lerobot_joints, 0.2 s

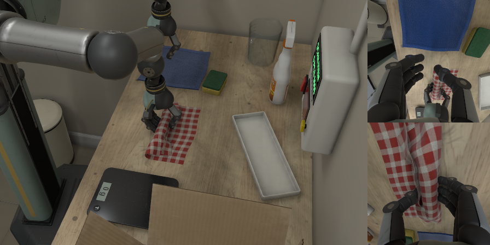R joints 100 24 -121 115 -63 -10 8, 464 -115 24, 13 -2 -99, -98 18 -13, 32, tips 0 -24 144, 23 26 146, 0 26 146, -23 25 146. L joints 113 25 -113 118 -69 12 -9, 444 94 141, 0 0 -100, 98 -18 0, 21, tips 0 20 145, 23 -18 147, 0 -18 146, -23 -18 146. Torso joints 808. Base. Camera 585 -1013 966, -5 69 -72, 100 7 0
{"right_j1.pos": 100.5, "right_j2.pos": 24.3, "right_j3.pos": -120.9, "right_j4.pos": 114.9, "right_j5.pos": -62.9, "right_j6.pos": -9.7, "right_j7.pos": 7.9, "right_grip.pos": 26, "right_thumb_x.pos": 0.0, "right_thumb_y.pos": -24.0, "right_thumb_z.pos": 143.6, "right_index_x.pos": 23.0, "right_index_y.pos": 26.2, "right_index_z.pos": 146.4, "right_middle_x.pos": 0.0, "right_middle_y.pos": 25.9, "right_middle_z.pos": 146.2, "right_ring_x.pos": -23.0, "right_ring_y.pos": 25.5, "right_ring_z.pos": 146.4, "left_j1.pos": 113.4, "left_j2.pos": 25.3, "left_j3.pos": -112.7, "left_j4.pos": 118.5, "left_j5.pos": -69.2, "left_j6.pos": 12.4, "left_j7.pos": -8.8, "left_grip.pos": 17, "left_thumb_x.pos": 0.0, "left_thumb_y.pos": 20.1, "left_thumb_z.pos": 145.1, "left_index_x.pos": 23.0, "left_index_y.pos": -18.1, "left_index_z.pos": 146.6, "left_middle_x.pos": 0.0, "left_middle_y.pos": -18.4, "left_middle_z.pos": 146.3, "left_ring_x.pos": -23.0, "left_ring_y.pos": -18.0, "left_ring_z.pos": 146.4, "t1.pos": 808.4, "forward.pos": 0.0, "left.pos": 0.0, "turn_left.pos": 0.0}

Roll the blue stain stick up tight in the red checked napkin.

{"right_j1.pos": 100.5, "right_j2.pos": 24.3, "right_j3.pos": -120.9, "right_j4.pos": 115.0, "right_j5.pos": -62.9, "right_j6.pos": -9.7, "right_j7.pos": 7.9, "right_grip.pos": 14, "right_thumb_x.pos": 0.0, "right_thumb_y.pos": 2.9, "right_thumb_z.pos": 131.7, "right_index_x.pos": 23.0, "right_index_y.pos": 9.2, "right_index_z.pos": 141.4, "right_middle_x.pos": 0.0, "right_middle_y.pos": 8.9, "right_middle_z.pos": 141.2, "right_ring_x.pos": -23.0, "right_ring_y.pos": 8.5, "right_ring_z.pos": 141.3, "left_j1.pos": 113.4, "left_j2.pos": 25.3, "left_j3.pos": -112.7, "left_j4.pos": 118.4, "left_j5.pos": -69.2, "left_j6.pos": 12.4, "left_j7.pos": -8.8, "left_grip.pos": 17, "left_thumb_x.pos": 0.0, "left_thumb_y.pos": 20.3, "left_thumb_z.pos": 145.2, "left_index_x.pos": 23.0, "left_index_y.pos": -17.7, "left_index_z.pos": 146.5, "left_middle_x.pos": 0.0, "left_middle_y.pos": -18.9, "left_middle_z.pos": 146.4, "left_ring_x.pos": -23.0, "left_ring_y.pos": -18.0, "left_ring_z.pos": 146.3, "t1.pos": 808.3, "forward.pos": 0.1, "left.pos": 0.0, "turn_left.pos": 0.0}
